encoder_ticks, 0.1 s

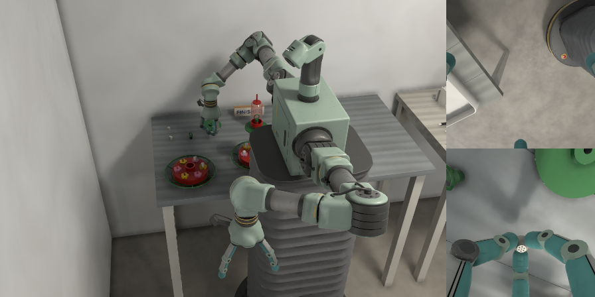R joints 42 92 -81 103 -115 61 -2, 274 -561 45, 0 0 -100, -100 1 0, 10, tips 0 -12 146, 12 7 146, -12 7 146. L joints 5 110 0 128 -101 98 -84, 303 421 317, 0 0 -100, 0 -100 0, 142, tips 0 82 147, 71 -41 147, -71 -41 147. Torso joints 486. Base. Camera 474 1263 1352, -11 -79 -61, -99 15 -2
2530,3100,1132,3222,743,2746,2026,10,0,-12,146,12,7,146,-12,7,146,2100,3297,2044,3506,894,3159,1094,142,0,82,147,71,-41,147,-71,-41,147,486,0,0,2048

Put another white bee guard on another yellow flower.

2563,3060,1180,3275,669,2863,2070,0,0,-7,144,5,3,143,-4,3,142,2097,3297,2045,3505,894,3158,1094,142,0,82,147,71,-41,147,-71,-41,147,486,0,0,2048
